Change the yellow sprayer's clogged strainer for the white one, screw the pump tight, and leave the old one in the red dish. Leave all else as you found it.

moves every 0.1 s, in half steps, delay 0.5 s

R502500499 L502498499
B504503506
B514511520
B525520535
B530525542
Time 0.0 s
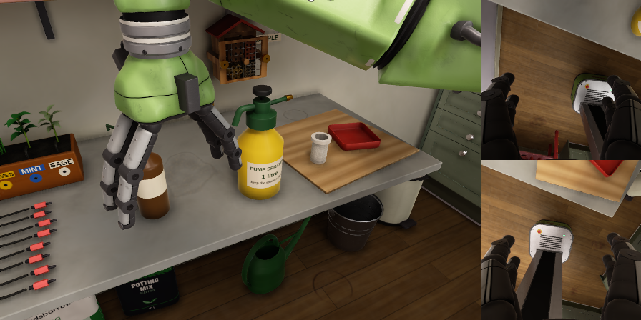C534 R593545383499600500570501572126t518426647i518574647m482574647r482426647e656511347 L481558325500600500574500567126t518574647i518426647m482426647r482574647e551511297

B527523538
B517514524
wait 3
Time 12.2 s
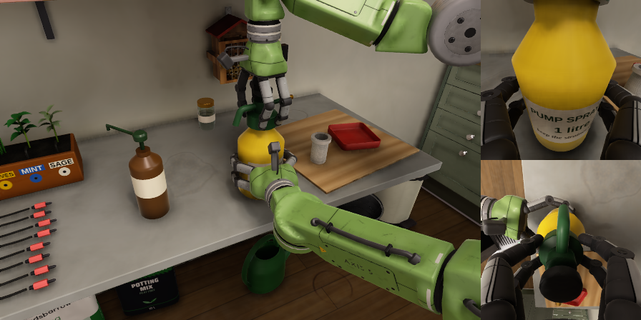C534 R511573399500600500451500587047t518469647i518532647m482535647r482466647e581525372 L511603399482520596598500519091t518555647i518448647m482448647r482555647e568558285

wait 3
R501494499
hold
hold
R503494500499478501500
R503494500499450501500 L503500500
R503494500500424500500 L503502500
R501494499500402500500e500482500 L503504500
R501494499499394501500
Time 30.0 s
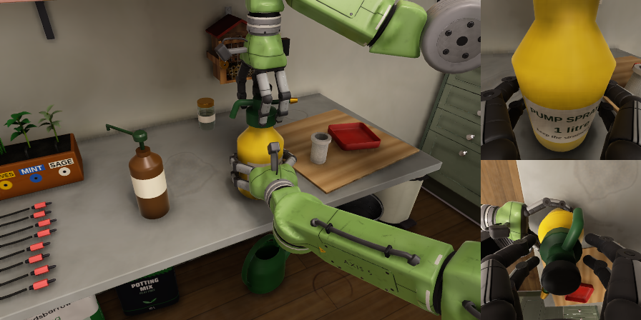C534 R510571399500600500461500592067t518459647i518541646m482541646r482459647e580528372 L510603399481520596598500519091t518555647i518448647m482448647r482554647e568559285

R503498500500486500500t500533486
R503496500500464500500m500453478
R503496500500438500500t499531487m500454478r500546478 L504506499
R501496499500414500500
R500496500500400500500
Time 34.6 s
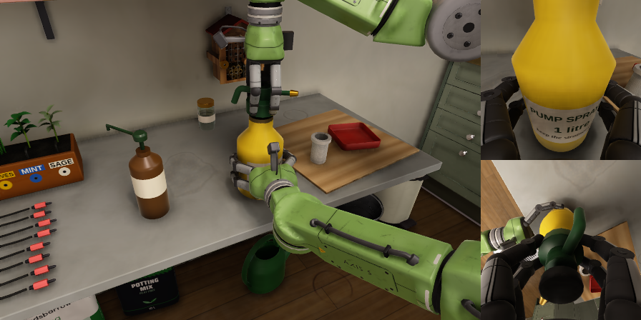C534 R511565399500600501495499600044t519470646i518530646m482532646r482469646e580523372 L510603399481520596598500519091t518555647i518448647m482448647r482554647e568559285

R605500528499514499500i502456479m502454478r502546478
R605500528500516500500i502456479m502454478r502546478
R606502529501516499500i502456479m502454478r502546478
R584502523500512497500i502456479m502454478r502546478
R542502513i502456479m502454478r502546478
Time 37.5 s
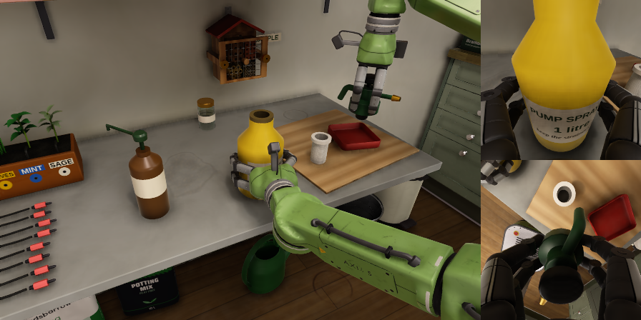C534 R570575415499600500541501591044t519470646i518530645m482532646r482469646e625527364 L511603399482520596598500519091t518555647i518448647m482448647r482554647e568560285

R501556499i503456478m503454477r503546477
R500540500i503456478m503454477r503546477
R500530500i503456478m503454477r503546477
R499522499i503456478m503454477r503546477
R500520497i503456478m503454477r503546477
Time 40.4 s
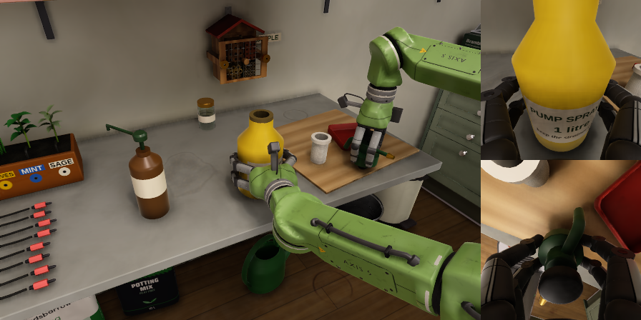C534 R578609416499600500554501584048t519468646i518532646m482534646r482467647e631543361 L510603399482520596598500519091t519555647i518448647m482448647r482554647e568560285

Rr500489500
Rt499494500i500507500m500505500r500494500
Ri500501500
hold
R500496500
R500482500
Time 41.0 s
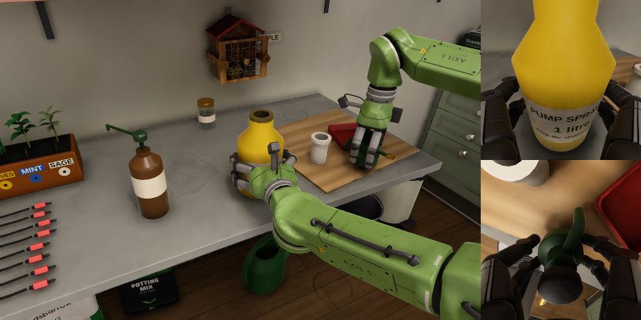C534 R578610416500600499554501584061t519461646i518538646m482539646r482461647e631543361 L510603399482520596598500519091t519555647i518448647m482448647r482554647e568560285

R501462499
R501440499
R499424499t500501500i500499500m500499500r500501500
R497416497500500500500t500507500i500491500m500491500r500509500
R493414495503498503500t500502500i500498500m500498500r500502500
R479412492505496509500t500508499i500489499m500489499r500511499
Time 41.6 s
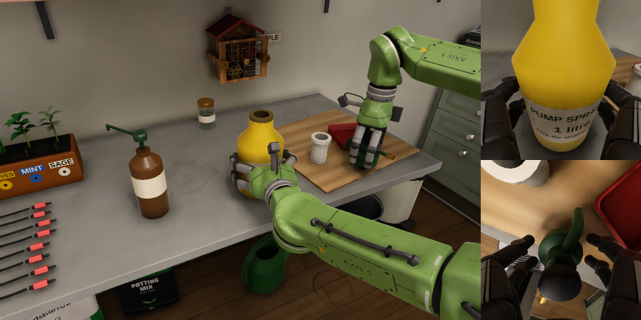C534 R578608416499600499554501584073t518455646i518544647m482545646r482455647e631542361 L510603399482520596598500519091t519555647i518448647m482448647r482554647e568560285

R464410487508492514500t500498500i500503500m500502500r500498500
R455412484509490519500
R450414484511492520500
R440422482511492520500
R427436477509490519500
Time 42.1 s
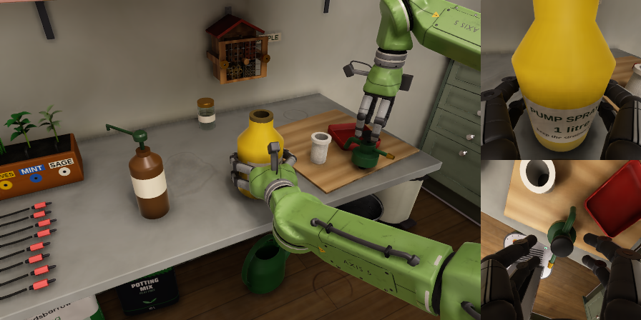C534 R577588416498600501553500585064t518460646i518539647m482540646r482460647e632536360 L510603399482520596598500519091t519555647i518448647m482448647r482554647e568560285

R416456474508492517500
R409476473508494517500
R405492471506494516500
R403502472507494513500
R403506472507494513500
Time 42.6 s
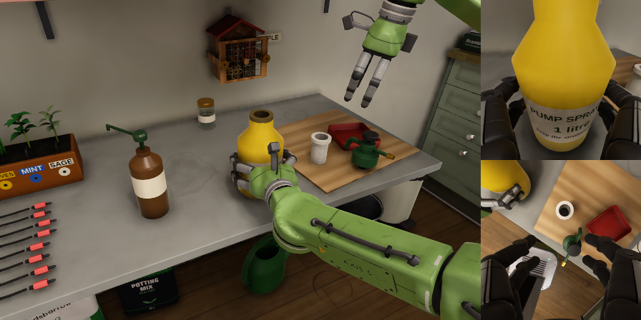C534 R564565412481598510547501588068t518458646i518542647m482541646r482459647e630531360 L510603399482520596598500519091t519555647i518448647m482448647r482554647e568560285

R403504472505494514500
R409504473505494512500
R419504477505496512500
R441504484504498510500
R462502489501498507500
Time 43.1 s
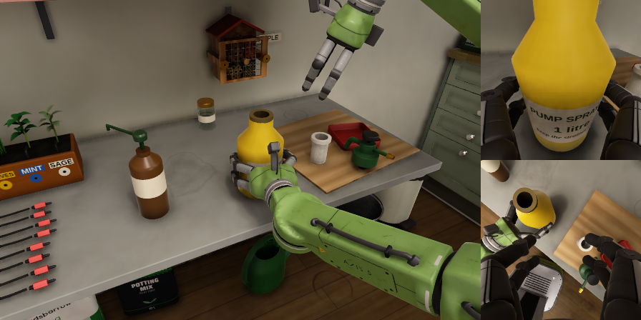C534 R538559405467593515541500591068t518458646i518542647m482541646r482458647e620532362 L510603399482520596598500519091t519555647i518448647m482448647r482554647e568560285

R485500495501498504500
R499502499
hold
hold
hold
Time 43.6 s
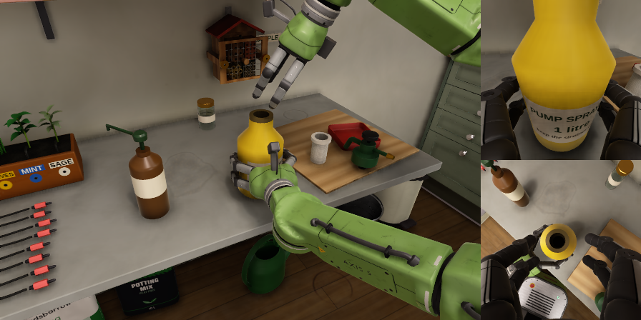C534 R514560399458589517537499593068t518458646i518542647m482541646r482458647e607532362 L510603399482520596598500519091t519555647i518448647m482449647r482555647e568560285

hold
R503498500
R504498499
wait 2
R500502500t500501500i500499500m500499500r500501500
R496512504t500503500i500496500m500496500r500504500
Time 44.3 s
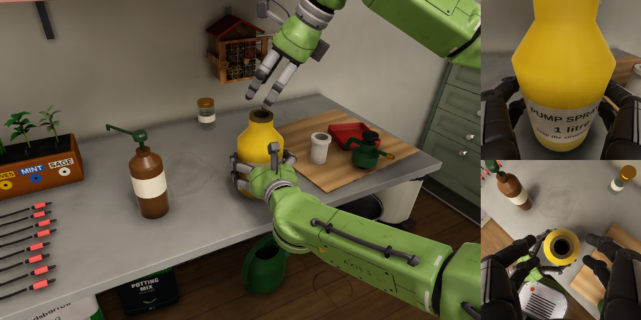C534 R512560398456588517536500593068t518458646i518542647m482541646r482458647e607532362 L510603399482520596598500519091t519555647i518448647m482448647r482555647e568560285

R490524507t500508500i500488499m500488499r500512499
R486532508t500503500i500496500m500496500r500504500
R483536508t500499500i500502500m500503500r500497500
R484530506
R490522504
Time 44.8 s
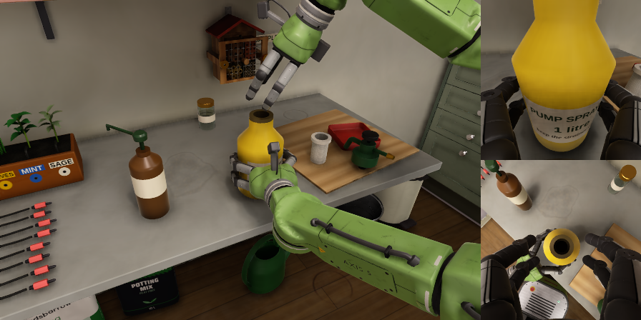C534 R512560399456588517536500593068t518458646i518542647m482541646r482459647e607532362 L510603399482520596598500519091t519555647i518448647m482448647r482555647e568560285

R496510501
hold
hold
Rt500503500i500497500m500497500r500503500
Rt500508500i500492500m500492500r500509500
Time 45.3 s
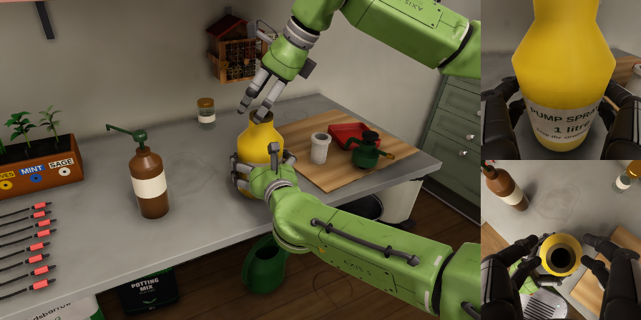C534 R508569401457588517536500593062t518461646i518539646m482539646r482461646e605534363 L510603399482520596598500519091t519555647i518448647m482449647r482555647e568560285

Rt500512500i500488500m500488500r500512500
Rt500512500i500488500m500488500r500512500
Rt500512500i500488500m500488500r500512500
Rt500512500i500488500m500501500r500499500
Rt500512500i500488500
Rt500501499i500497499m500493498r500508498
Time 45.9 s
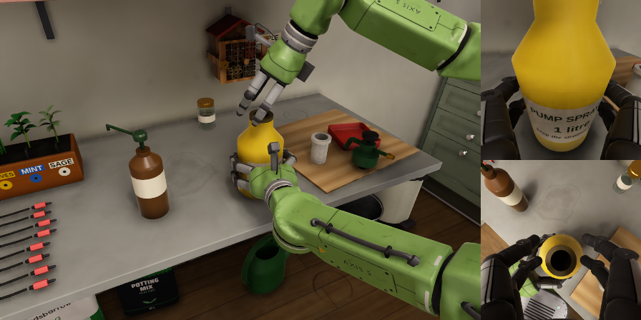C534 R508570401456588517536500593054t518465646i518535647m482536646r482465647e605534363 L510603399482520596598500519091t519555647i518448647m482448647r482555647e568560285

Rt500508495i500485493m500476493r500525493
Rt500518489i500471483m500460484r500541483
Rt500527484i500463475m500450474r500551473
Rt500518489i500475483
Rt500511494i500485492m500458481r500543480
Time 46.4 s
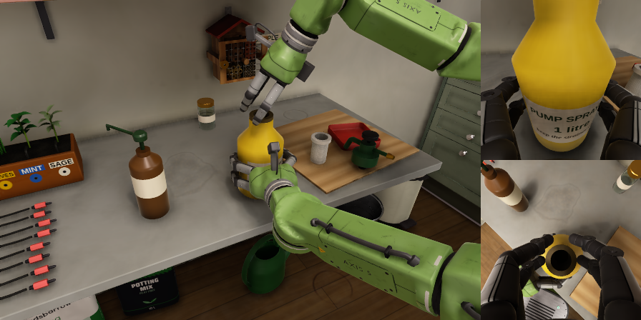C534 R508570401456588517536500593017t518484646i518518647m482532647r482467647e605534363 L510603399482520596598500519091t519555647i518448647m482448647r482555647e568560285

Rt500504498i500494498m500467488r500534487
Rt500498501i500503502m500476493r500525492 Lt499468497i501555486m501556486r501441486
Rt500491503i500511504m500486497r500515496
Rt500487504i500518506m500494499r500507499
Rt500494502i500508503m500486497r500515497
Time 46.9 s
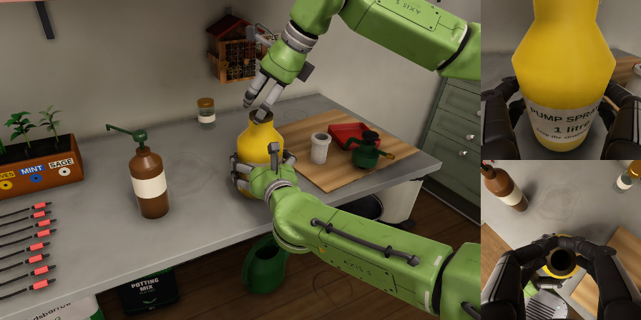C534 R508570401456588517536500593000t518492641i518503639m482529646r482470647e605534363 L510603399481520596598500519091t519555647i518448647m482448647r482555647e568560285

Rt500512495i500484492m500467488r500534488
Rt500527485i500464477m500452475r500549474
Rt500524487i500468479m500451474r500550473
Rt500513492i500482489m500454477r500547476
Rt500506497i500491496m500462485r500538484
Rt501500500i500500501m500471491r500530490
Rt500493502i500508504m500481495r500520494
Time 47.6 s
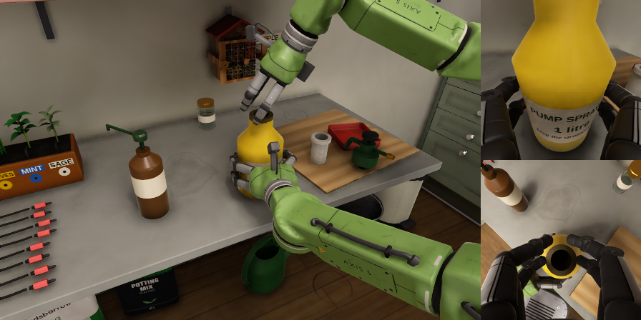C534 R508570401456588517536500593011t518485643i518512643m482530646r482470647e605534363 L510603399481520596598500519091t518555647i518448647m482448647r482554647e568560285

Rt500487504i500517506m500491498r500509498
Rt500487504i500518506m500494499r500506499
Rt500504499i500496498m500476493r500525493
Rt500522490i500472485m500459482r500542482
Rt500529485i500462476m500450474r500550473
Rt500519489i500474483m500451474
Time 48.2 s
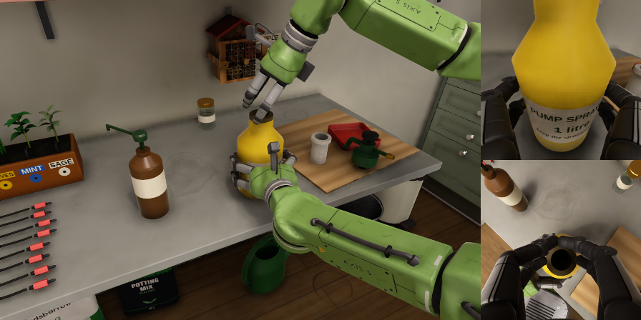C534 R508570401456588517536500593000t518490641i518504639m482530646r482470647e605534363 L510603399481520596598500519091t518555647i518448647m482448647r482554647e568560285

Rt500510495i500487493m500458481r500542480
Rt500503499i500495499m500467488r500533487
Rt500496501i500504502m500481494r500520493
R504510499499500499500t500490503i500513505m500491498r500510497
Rt500486505i500519507m500499500r500502500
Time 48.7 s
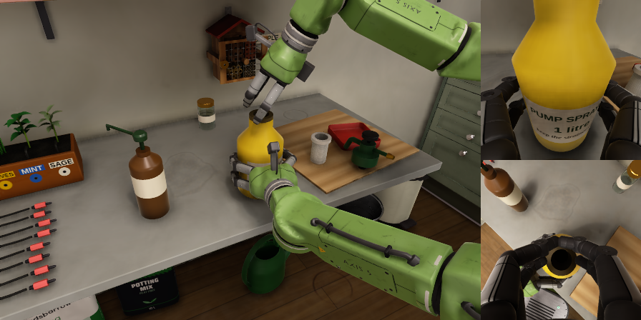C534 R508570401456588517536500593000t518493640i518503638m482529646r482471646e605534363 L510603399481520596598500519091t518555647i518448647m482448647r482554647e568560285

Rt500495502i500508503m500491498r500509498
Rt500513495i500483492m500473490r500528490
Rt500528485i500464477m500458477r500543477
Rt500524487i500467479m500456476r500544476
Rt500513493i500483489m500459479r500541478
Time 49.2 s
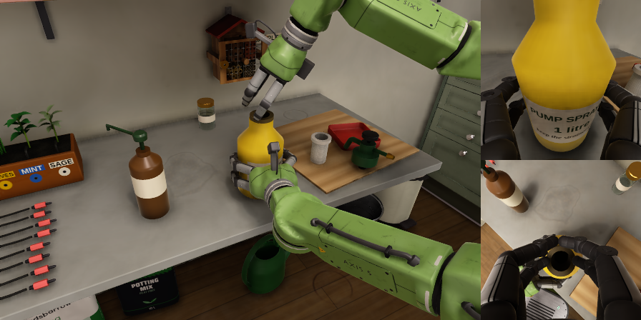C534 R508569401456588517536500593002t518488641i518507640m482525645r482475645e604534363 L510603399482520596598500519091t518555647i518448647m482448647r482555647e568560285

Rt500506497i500491496m500467486r500533485
Rt500499500i500500501m500476491r500525491
Rt500493503i500509504m500486496r500515496
Rt500487505i500518507m500496500r500504500
Rt500487504i500518506m500499500r500501500
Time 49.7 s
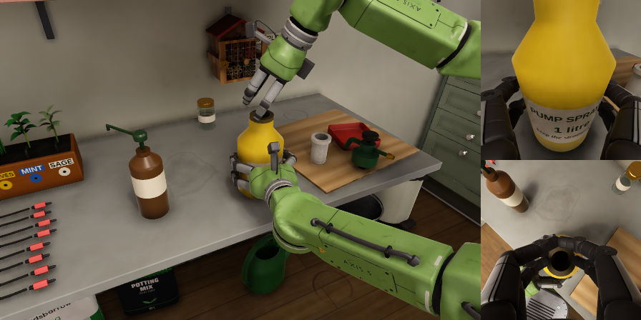C534 R508569401456588517536500593000t518492640i518503638m482525645r482475646e604534363 L510603399482520596598500519091t518555647i518448647m482448647r482555647e568560285

Rt500504498i500496498m500482494r500519494
Rt500522490i500471484m500465484r500536483
Rt500529485i500462476m500456476r500544475
Rt500519490i500474484
Rt500509495i500487493m500463482r500538481
Rt500503499i500496499m500471489r500529488
Rt500496501i500504502m500481493r500520493
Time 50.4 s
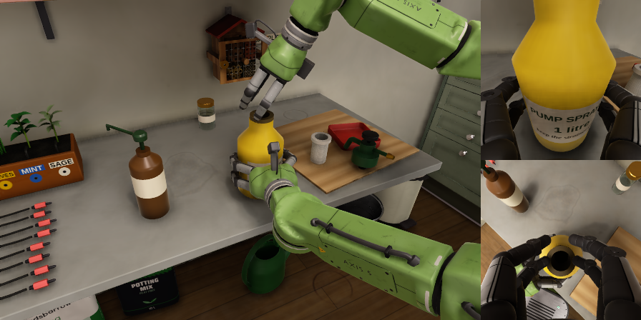C534 R508568401456588517536500593013t518484643i518513643m482525645r482475646e604534363 L510603399482520596598500519091t518555647i518448647m482448647r482555647e568560285

Rt500490504i500513506m500491498r500510498
Rt500486505i500519507m500499500r500501500
Rt500496502i500507503m500489497r500511497
Rt500514493i500482490m500471488r500529488
R503506500t501529484i500463476m500457476r500544475
R503498500t501523487i500468479m500456476
R504488499t500513493i500482489m500458478r500542477
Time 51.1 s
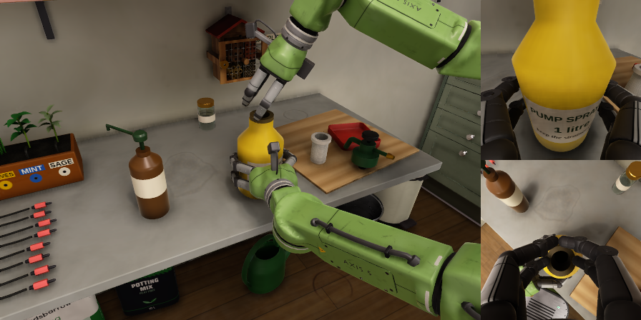C534 R508568401456588517536500593002t518488642i518507640m482525645r482475646e604534363 L510603399482520596598500519091t518555647i518448647m482448647r482555647e568560285

R503478497t500506497i500491496m500466485r500534484
R501468499t499500500i500499501m500475490r500526490
R501458499t500493503i500508504m500485495r500516495
R501450499t500491504i500512506m500498500r500503500
R501446499t500492504i500513506m500513506r500488506
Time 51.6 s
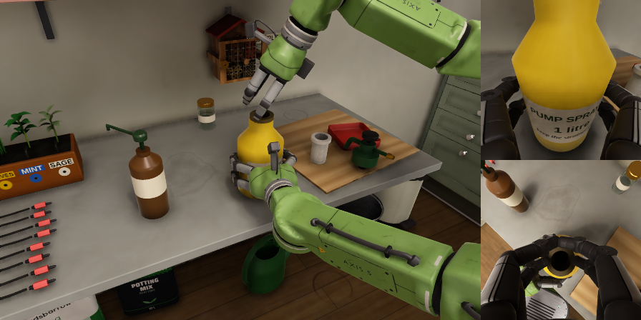C534 R508568401457588517536500593000t519493639i518503637m482525645r482475646e604534363 L510603399482520596598500519091t518555647i518448647m482449647r482555647e568560285

R501444499t500490504i500511506m500509506r500491506
R503454500t500497502i500504503m500501503r500498503
R503470500i500500501
R501484499i500497500m500495500r500504500
Rt500502500i500497500
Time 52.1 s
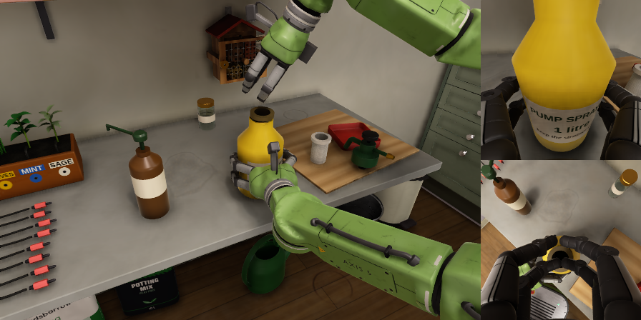C534 R508560401456588517536500593006t518487643i518509641m482509641r482491641e603531364 L510603399482520596598500519091t518555647i518448647m482448647r482555647e568560285

Rt500503500i500497500
hold
Rt500503500
Rt500503500i500499500
Rt500501500i500496499m500496499r500503499
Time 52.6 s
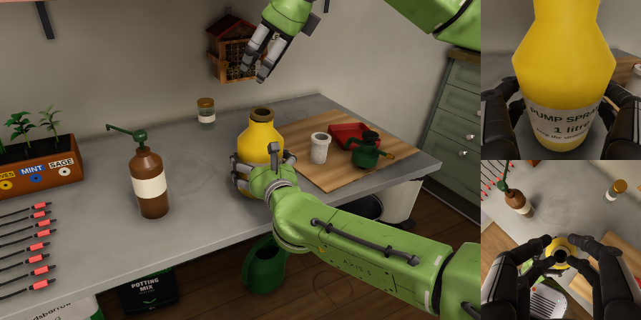C534 R508550401457588517536500593020t518481646i518516646m482514646r482485646e601526365 L510603399482520596598500519091t518555647i518448647m482449647r482555647e568560285

Rt500506497i500487495m500487495r500512495
R503506500t500499499i500497498m500497498r500503498
R501514499t500484502i500517502m500518502r500483502
R501516499t500473503i500533504m500533503r500469503
R501516499t500477501i500529502m500530502r500471502
R501516499i500518500
R501516499
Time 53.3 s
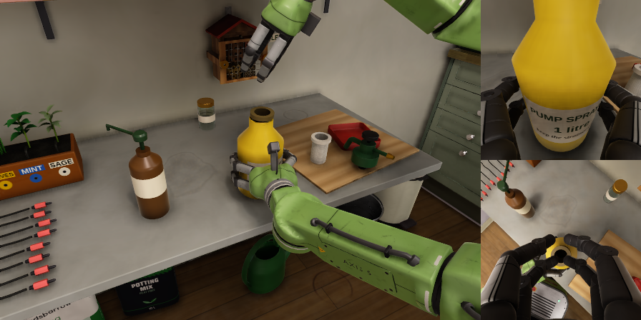C534 R508550401457588517536500593008t518486645i518510645m482509645r482490645e601526365 L510603399482520596598500519091t518555647i518448647m482449647r482555647e568560285

R501516499
R503516500
R503516500
R501516499
R501518499
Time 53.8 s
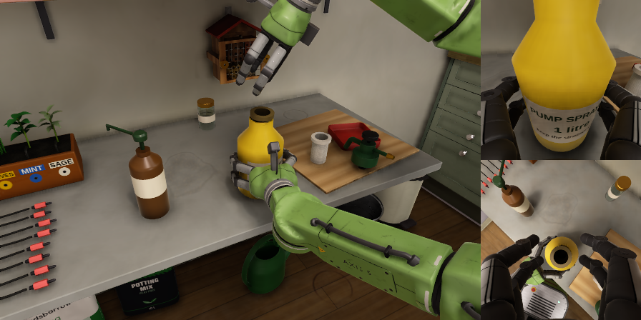C534 R508555401457588517536500593062t518461646i518538647m482539647r482462647e602528364 L510603399482520596598500519091t518555647i518448647m482449647r482555647e568560285

R501518499
R501516499
R501514499
R501516499500500503500
R501518499
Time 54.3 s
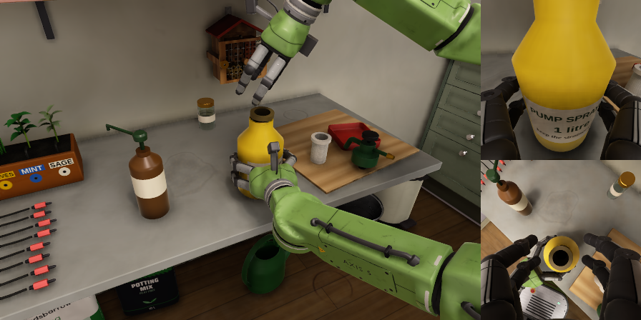C534 R508559401457588517536500593064t518460646i518540647m482540647r482460647e602530364 L510603399482520596598500519091t518555647i518448647m482449647r482555647e568560285

R503518500500500500500
R503518500
R501518499
R501518499
hold
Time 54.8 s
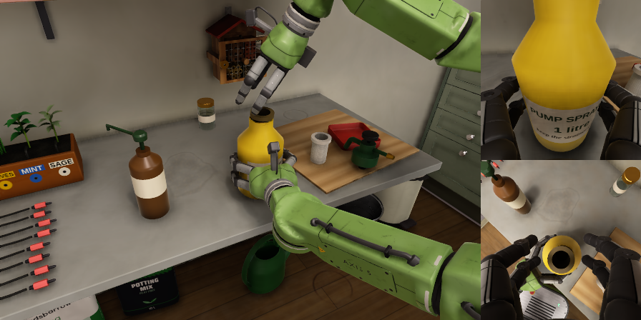C534 R508564400456588517536500593064t518460646i518540647m482540647r482460647e604532363 L510603399482520596598500519091t518555647i518448647m482449647r482555647e568560285

R501502499
hold
Rt500506500i500494500m500494500r500506500
R503498500t500511500i500489500m500489500r500511500
Rt500512500i500488500m500488500r500512500
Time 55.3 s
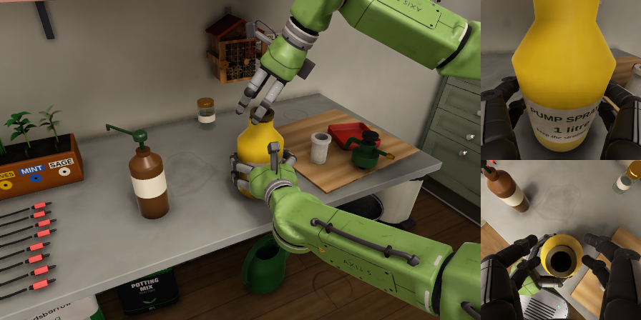C534 R508569400456588517536500593064t518460646i518540647m482540647r482460647e605534363 L510603399482520596598500519091t518555647i518448647m482449647r482555647e568560285

Rt500512500i500488500m500488500r500512500
Rt500512500i500487500m500487500r500512500
Rt500512500i500487499m500500499r500500499
Rt500500499i500497499m500494498r500505498
Rt500502498i500493497m500485496r500514496
Rt500507495i500486493m500476492r500524492
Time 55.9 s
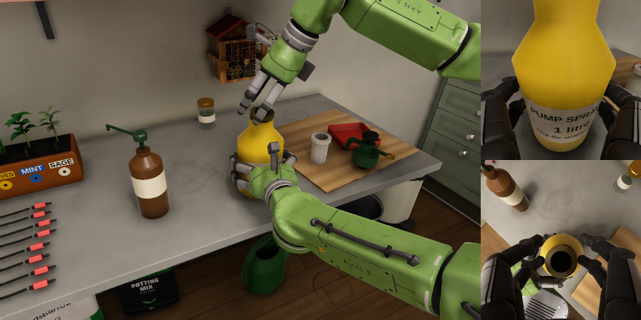C534 R508569400456588517536500593046t518469646i518531647m482532647r482469647e605535363 L510603399482520596598500519091t518555647i518448647m482449647r482555647e568560285

Rt500513494i500481491m500471489r500529490
Rt500510496
Rt500504499i500494497
Rt500499501i500502501m500476492r500524492
Rt500492503i500511505m500486496r500514496
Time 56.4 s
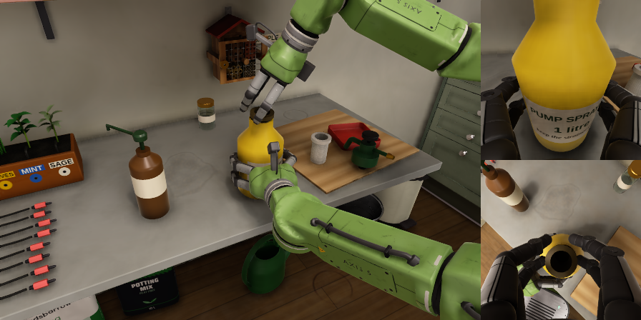C534 R508569400456588517536500593023t518480646i518518646m482529647r482471647e605535363 L510603399482520596598500519091t518555647i518448647m482449647r482555647e568560285

Rt500487504i500518507m500494499r500506499
Rt500495502i500507503m500485496r500515496
Rt500507498i500491496m500474492r500525492
Rt500513495i500483492m500471490r500529490
Rt500509496i500487494
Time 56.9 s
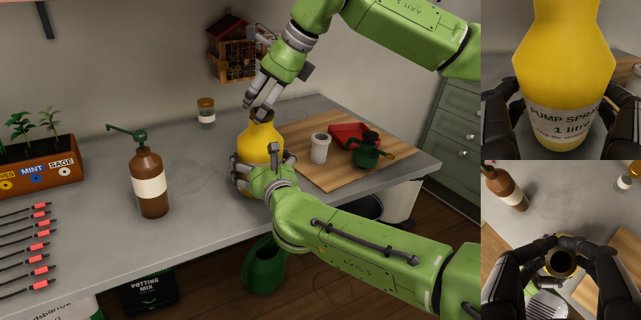C534 R508570400456588517536500593002t518488642i518506640m482528647r482472646e605535363 L510603399482520596598500519091t518555647i518448647m482448647r482555647e568560285

Ri500494498
Rt500499501i500501501m500475492r500524492
Rt500492503i500511504m500486496r500514496
Rt500487504i500518506m500494499r500506499
Rt500495502i500507503m500484496r500515496
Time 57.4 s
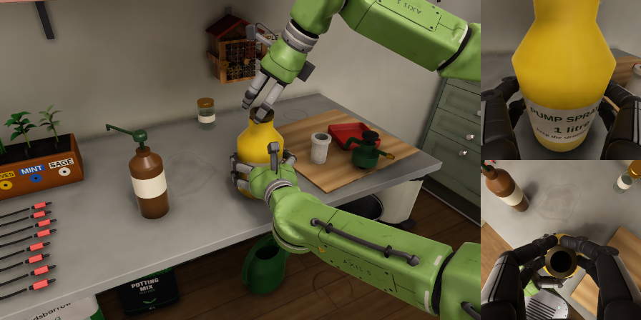C534 R508570400456588517536500593000t518490641i518504639m482528647r482472646e605535363 L510603399482520596598500519091t518555647i518448647m482448647r482555647e568560285

Rt500507498i500491497m500474492r500525492
Rt500513496i500483493m500471490r500529490
Rt500509496i500487494
Ri500495497
Rt500499500i500501501m500475492r500524492
Rt500492503i500511504m500486496r500514496
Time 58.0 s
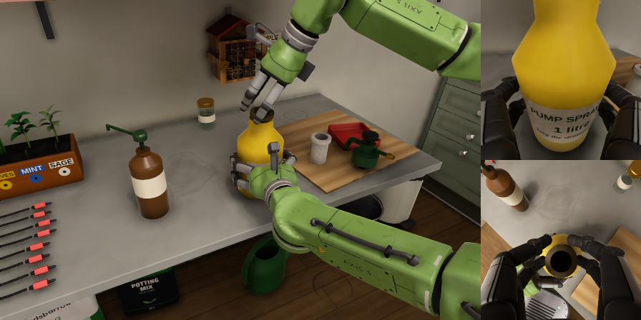C534 R508569400456588517536500593018t518482645i518515644m482529647r482471647e605535363 L510603399482520596598500519091t518555647i518448647m482448647r482555647e568560285

Rt500487505i500518507m500494499r500506499
Rt500495502i500507503m500484496r500515496
Rt500507497i500491496m500474492r500525492
Rt500513495i500483492m500471490r500529490
Rt500509496i500487494 Lt501468497i499555486m499555486r499440485
Rt500503499i500495498
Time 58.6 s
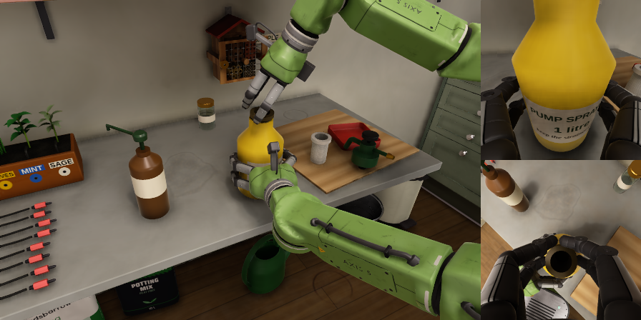C534 R508569400456588517536500593012t518484644i518512643m482529647r482471647e605535363 L510603399482520596598500519091t518555647i518448647m482448647r482555647e568560285

Rt500499501i500501501m500475492r500524492
Rt500492503i500510504m500486496r500514496
Rt500487504i500517506m500494499r500506499
Rt500495501i500507503m500484496r500515496
Rt500507497i500492496m500474491r500525491
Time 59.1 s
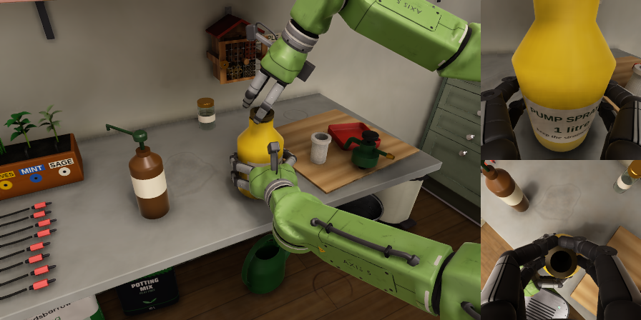C534 R508569400456588517536500593000t518491642i518504639m482528647r482472647e605535363 L510603399482520596598500519091t519555647i518448647m482449647r482555647e568560285

Rt500513495i500484493m500471489r500529490
Rt500509496
Rt500503499i500495498m500472490
Rt500498501i500501501m500476492r500524492
Rt500492504i500510505m500486497r500514497
Rt500487504i500517506m500494499r500506499
